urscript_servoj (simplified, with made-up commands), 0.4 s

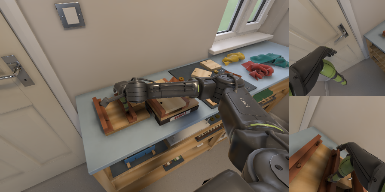R joints 73 44 -82 116 27 -74 75, 538 -137 78, 27 0 -96, 96 4 27, 96, tips 13 -12 122, 24 106 124, 6 106 125, -10 40 66, -21 39 59. L joints 110 65 -73 102 83 -92 35, 477 331 319, 0 -1 -100, -100 0 0, 96, tips 15 12 123, 21 -106 124, 4 -106 125, -13 -107 122, -28 -104 102. Torso joints 342. Base. Camera 92 -36 516, 65 -33 -68, -45 -89 0
right: servoj([1.2794, 0.7766, -1.4340, 2.0259, 0.4779, -1.2949, 1.3071])
right: rq_move(0)
right: set_thumb([0.013, -0.012, 0.122])
right: set_index([0.024, 0.106, 0.124])
right: set_middle([0.006, 0.106, 0.125])
right: set_ring([-0.010, 0.040, 0.066])
right: set_little([-0.021, 0.039, 0.059])
left: servoj([1.9136, 1.1375, -1.2796, 1.7753, 1.4566, -1.6098, 0.6177])
left: rq_move(0)
left: set_thumb([0.015, 0.012, 0.123])
left: set_index([0.021, -0.106, 0.124])
left: set_middle([0.004, -0.106, 0.125])
left: set_ring([-0.013, -0.107, 0.122])
left: set_little([-0.028, -0.104, 0.102])
set_torso([0.342])
set_base([0.000, 0.000, 0.0000])

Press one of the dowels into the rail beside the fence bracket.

right: servoj([1.2404, 0.7804, -1.4561, 2.0238, 0.3972, -1.2706, 1.3436])
right: set_thumb([0.020, -0.008, 0.123])
right: set_middle([0.006, 0.107, 0.125])
left: servoj([1.9131, 1.1344, -1.2803, 1.7709, 1.4558, -1.6096, 0.6164])
left: set_thumb([0.015, 0.011, 0.123])
set_base([0.000, 0.000, 0.0004])
